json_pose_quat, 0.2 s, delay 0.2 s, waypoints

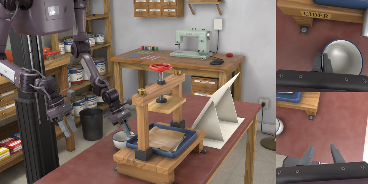R 375 -260 905, 38 10 -92, 23 -97 0, 46. L 441 77 767, 48 0 -88, 1 -100 0, 5. Base. Camera 1296 -1240 1476, -49 82 -30, 86 51 -4
{"right": {"position": [0.375, -0.260, 0.905], "rotation": [0.025, -0.973, -0.115, -0.199], "gripper": 0.046}, "left": {"position": [0.441, 0.077, 0.767], "rotation": [0.001, 0.969, 0.005, 0.248], "gripper": 0.005}, "base": [0.000, 0.000, 0.000]}

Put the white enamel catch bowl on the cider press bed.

{"right": {"position": [0.376, -0.260, 0.905], "rotation": [0.026, -0.973, -0.114, -0.199]}, "left": {"position": [0.483, 0.045, 0.759], "rotation": [0.003, 0.969, 0.005, 0.248], "gripper": 0.000}}
